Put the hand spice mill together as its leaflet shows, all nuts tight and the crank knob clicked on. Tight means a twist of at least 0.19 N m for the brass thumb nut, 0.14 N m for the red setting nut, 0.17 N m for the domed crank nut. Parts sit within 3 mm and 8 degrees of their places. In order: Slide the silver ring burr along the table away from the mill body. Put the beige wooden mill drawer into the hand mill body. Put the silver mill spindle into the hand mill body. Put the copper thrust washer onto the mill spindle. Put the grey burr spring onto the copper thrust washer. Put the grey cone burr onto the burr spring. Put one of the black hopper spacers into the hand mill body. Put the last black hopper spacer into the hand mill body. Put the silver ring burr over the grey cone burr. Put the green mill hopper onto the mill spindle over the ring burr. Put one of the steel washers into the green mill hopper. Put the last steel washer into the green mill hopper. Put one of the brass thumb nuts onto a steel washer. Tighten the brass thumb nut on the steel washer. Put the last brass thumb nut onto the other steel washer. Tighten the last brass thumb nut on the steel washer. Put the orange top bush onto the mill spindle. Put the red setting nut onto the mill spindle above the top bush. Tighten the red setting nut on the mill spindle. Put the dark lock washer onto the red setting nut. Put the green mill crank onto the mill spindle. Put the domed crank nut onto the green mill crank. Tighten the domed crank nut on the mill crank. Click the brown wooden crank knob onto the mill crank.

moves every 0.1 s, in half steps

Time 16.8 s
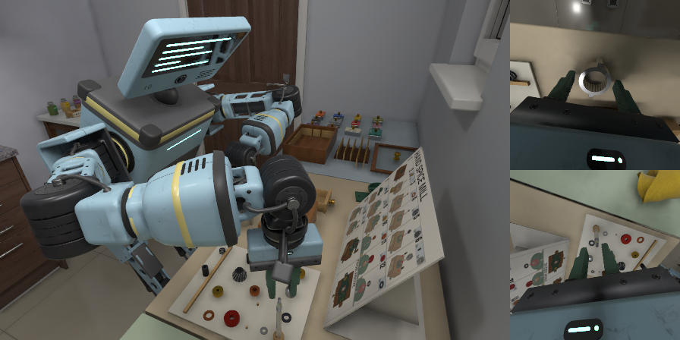C528 R508607336500600500401500489025e432561335 L486640433499600500553500585070e526567498

L500500500498500499473
L500500500
hold
hold
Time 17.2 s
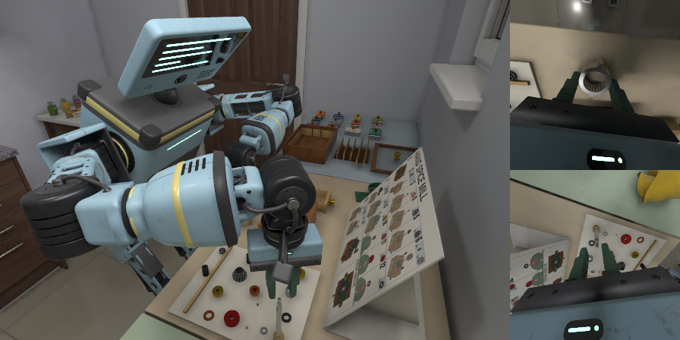C528 R508607336500600500401500489025e432561335 L486640433500600500553500585054e526567498

hold
hold
L502490504
L506480512
L515482533
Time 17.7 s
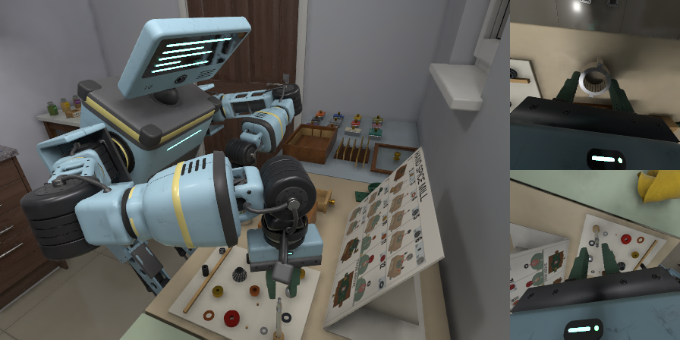C528 R508607336500600500401500489025e432561335 L487638435500600499553500585054e526566499

L524490556
L535496577e513492583
L540498587e512494597
L537498584e506498595
